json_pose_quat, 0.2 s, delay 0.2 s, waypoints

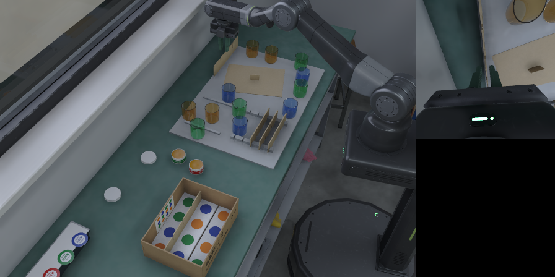R 712 -394 914, 0 0 -100, -98 18 0, 18. Base. Camera 310 1194 2066, 20 -66 -72, -96 -28 -1
{"arm": {"position": [0.712, -0.394, 0.914], "rotation": [0.000, -0.641, 0.768, -0.001], "gripper": 0.018}, "base": [0.000, 0.000, 0.000]}

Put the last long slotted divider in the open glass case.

{"arm": {"position": [0.712, -0.394, 0.880], "rotation": [0.002, -0.635, 0.772, 0.000]}}
